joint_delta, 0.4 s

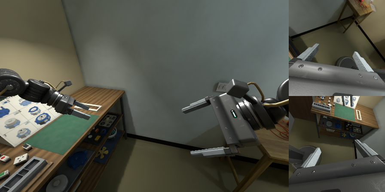R joints 104 44 -53 141 -67 16 -80, 374 -87 384, 21 73 -65, 91 10 40, 110. L joints 94 71 -74 103 -65 29 -95, 532 352 279, 31 -67 -67, -80 -57 20, 110. Torso joints 751. Base. Camera 136 11 614, 87 12 -49, 14 -99 0

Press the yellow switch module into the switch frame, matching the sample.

R500495498496498498498500 L499501499496499503495500 B557504589
